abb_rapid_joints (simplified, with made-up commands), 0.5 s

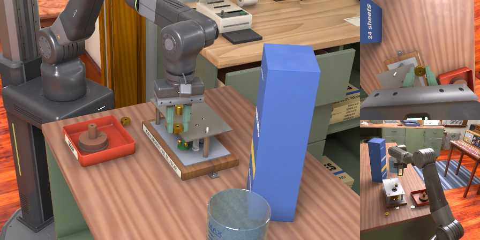R joints 9 47 49 0 84 -151, 676 -164 146, 0 0 -100, -61 -79 0, 27. Torso joints 522. Base. Camera 1363 -1047 850, -52 68 -52, 78 63 3
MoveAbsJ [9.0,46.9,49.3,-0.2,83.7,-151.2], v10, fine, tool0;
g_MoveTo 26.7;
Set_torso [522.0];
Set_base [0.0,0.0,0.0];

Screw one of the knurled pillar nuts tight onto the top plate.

MoveAbsJ [2.6,48.7,45.9,0.0,85.0,-164.8], v200, fine, tool0;
g_MoveTo 0.1;
